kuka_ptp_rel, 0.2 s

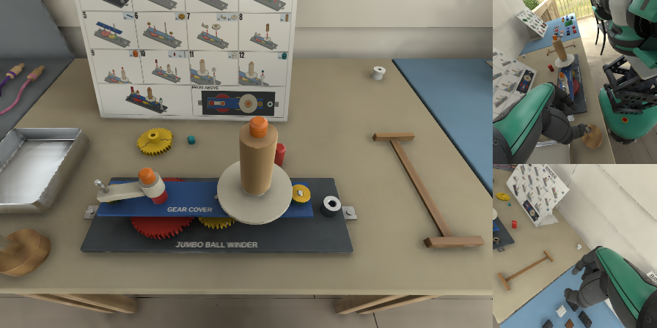R joints 124 90 -59 92 111 -103 -11, 417 -456 305, -4 9 -99, 90 43 0, 17, tips 14 24 125, 15 69 126, 6 44 74, -10 40 66, -21 39 59. L joints 93 100 -59 118 141 -93 -44, 334 312 153, -33 -8 -94, -24 97 0, 16, tips 15 -25 124, 15 -69 125, 6 -43 74, -9 -40 66, -21 -39 59. Torso joints 115. Base. Head 0 34. Camera 218 0 355, 61 0 -79, 0 -100 0

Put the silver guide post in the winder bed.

R: PTP_REL {A1 0.02, A2 0.06, A3 0.02, A4 0.07, A5 0.03, A6 -0.01, A7 0.02}
R: GRIP(16.6)
L: PTP_REL {A1 -0.54, A2 1.46, A3 -0.81, A4 -0.18, A5 -0.13, A6 0.13, A7 -1.54}
L: GRIP(16.4)
